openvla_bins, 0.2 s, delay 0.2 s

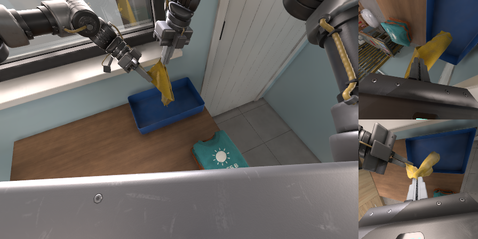R -50 -213 519, -34 51 79, 78 -31 54, 2. L -123 -169 591, 65 57 50, -8 -60 79, 2. Base. Camera 725, 0 -48 -88

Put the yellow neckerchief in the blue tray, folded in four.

129 128 129 132 123 118 0 128 129 126 134 124 132 0 128 128 128
